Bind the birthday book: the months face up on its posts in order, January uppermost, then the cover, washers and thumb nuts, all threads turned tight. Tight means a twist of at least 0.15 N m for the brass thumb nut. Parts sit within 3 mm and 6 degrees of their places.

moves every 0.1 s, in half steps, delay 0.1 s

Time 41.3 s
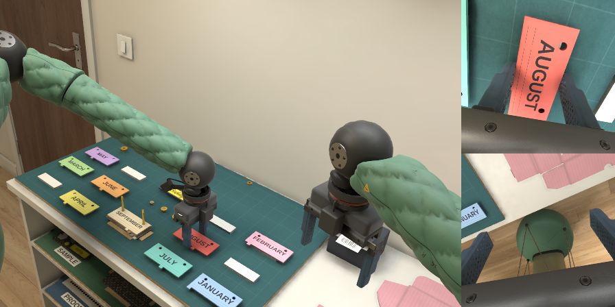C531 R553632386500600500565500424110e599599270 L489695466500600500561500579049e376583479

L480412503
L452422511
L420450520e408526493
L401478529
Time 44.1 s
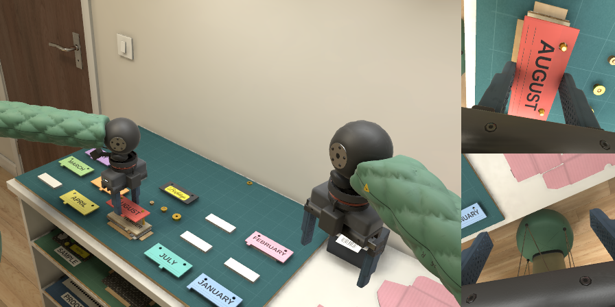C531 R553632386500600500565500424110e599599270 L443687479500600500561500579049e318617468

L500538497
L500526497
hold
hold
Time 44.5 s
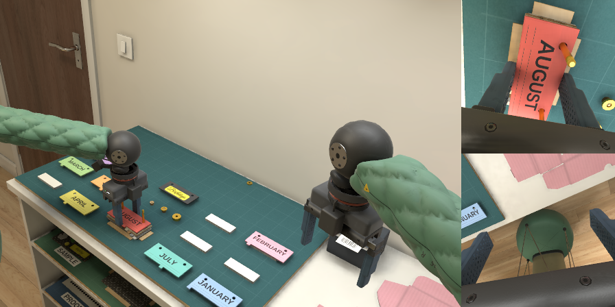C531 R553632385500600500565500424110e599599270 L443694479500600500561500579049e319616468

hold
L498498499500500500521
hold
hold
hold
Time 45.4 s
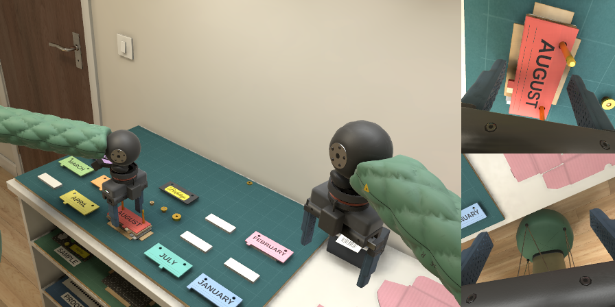C531 R553632386500600500565500424110e599599270 L443689479500600500561500579070e318617468

L508416489
L527432468e534446511
L546462445e560424520
L563496429e581410525
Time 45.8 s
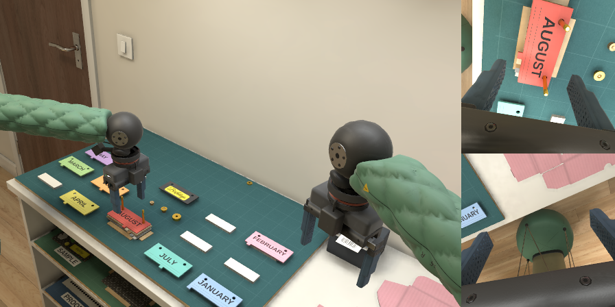C531 R553632385500600500565500424110e599600270 L448678473500600500561500579070e323608469

L567518427e597418527
L565532426
L562532427
L559530431
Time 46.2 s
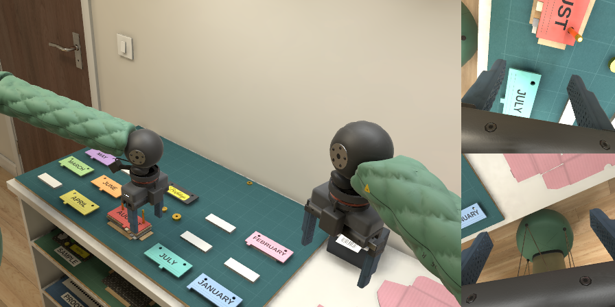C531 R553632386500600500565500424110e599599270 L462684458499600500561500579070e343592474

L552526437
L540520453
L524510471
L510502487
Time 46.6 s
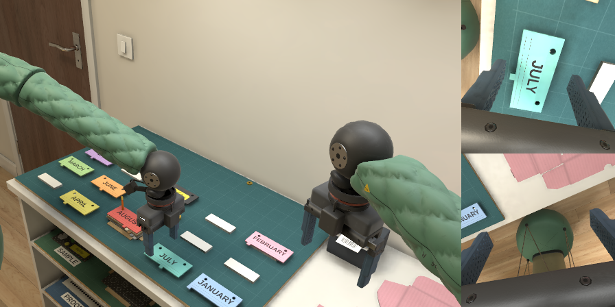C531 R553632386500600500565500424110e599599270 L471689449499600500561500579070e358584476

L500498493
hold
hold
hold
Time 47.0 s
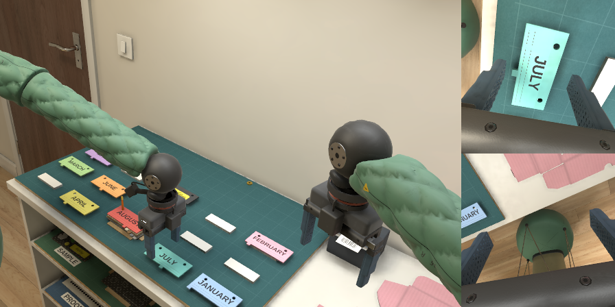C531 R553632386500600500565500424110e599599270 L471689448500600500561500579070e358584476

hold
L501498498
hold
hold
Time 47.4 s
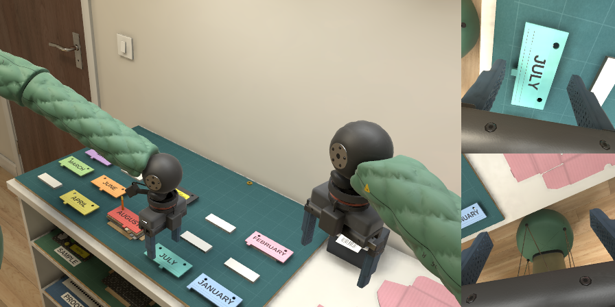C531 R553632385500600500565500424110e599599270 L472689448500600500561500579070e359584476

hold
L500514497e518512509
L502532497
L501538498
L500532497
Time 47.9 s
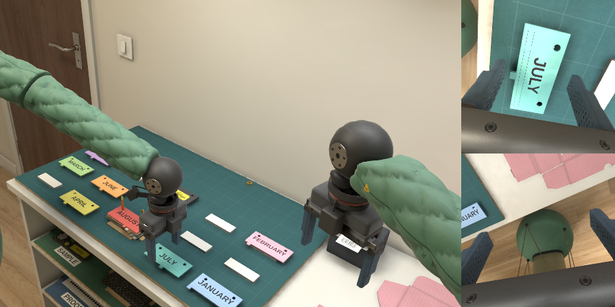C531 R553632385500600500565500424110e599599270 L472694448500600500561500579070e361586478

L500516497
hold
hold
hold
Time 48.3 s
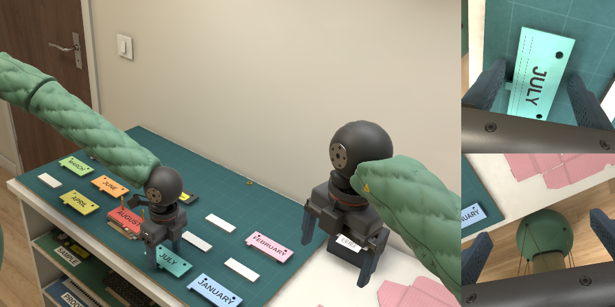C531 R553632386500600500565500424110e599599270 L472697448500600500561500579070e362587478

L500498497500500500476
hold
hold
hold
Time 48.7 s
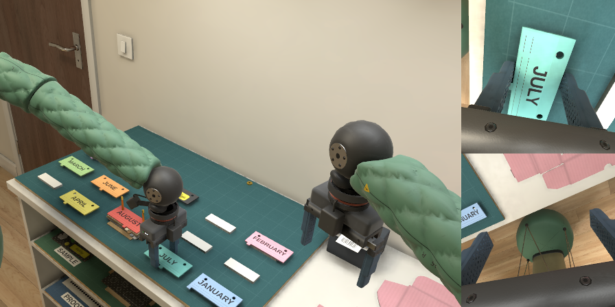C531 R553632386500600500565500424110e599599270 L472697448500600500561500579049e362587478

hold
hold
L500480497500500500495
L498462499
L496434502
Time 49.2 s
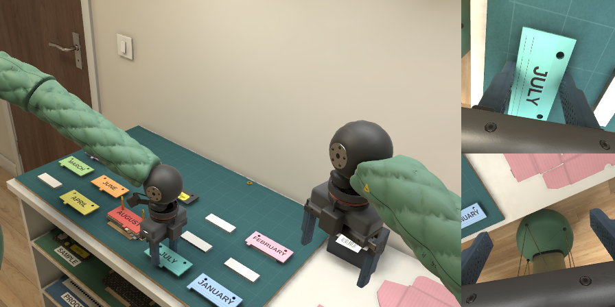C531 R553632386500600500565500424110e599599270 L472694448500600500561500579049e360586477

L490418507e467490488
L470426527e441512489
L449448552
L434472568
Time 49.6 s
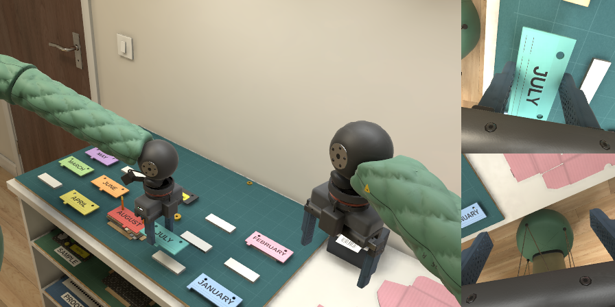C531 R553632385500600500565500424110e599599270 L466680454500600500561500579049e346588474

L431494573
L429502575
L431504573e428578486
L434502568
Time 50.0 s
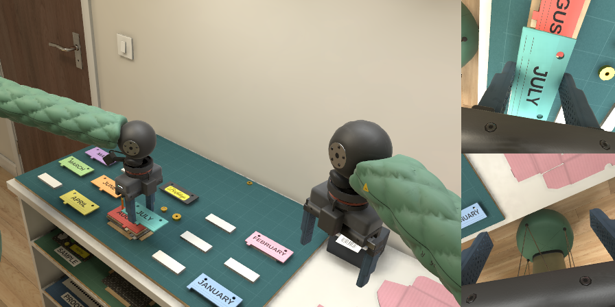C531 R553632386500600500565500424110e599599270 L451680470500600499561500579049e326604470

L440502560
L454500545
L471500528
L489498512
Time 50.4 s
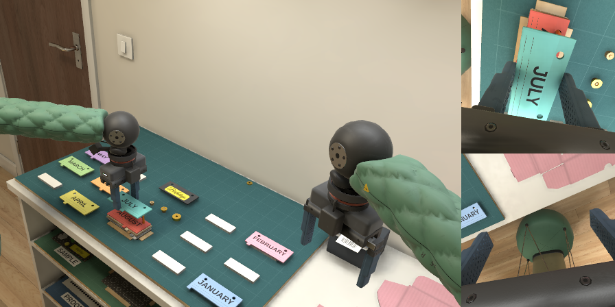C531 R553632386500600500565500424110e599599270 L442680480500600499561500579049e316617467

L496496502
hold
hold
L500504497
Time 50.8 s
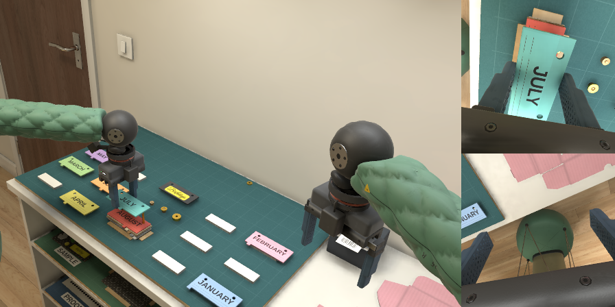C531 R553632385500600500565500424110e599599270 L441680481500600500561500579049e316618466

L500512497
L500518497
L500520497
L500532497
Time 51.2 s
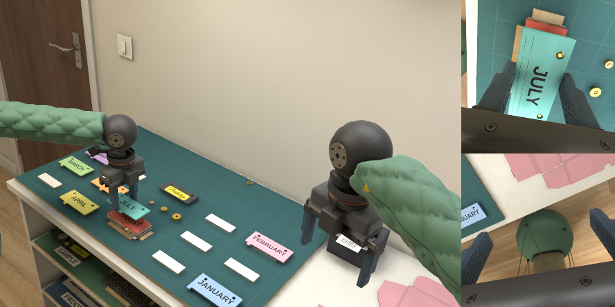C531 R553632386500600500565500424110e599599270 L441684481500600500561500579049e316618467

L500542497
L498538496
L500522497
L500510497
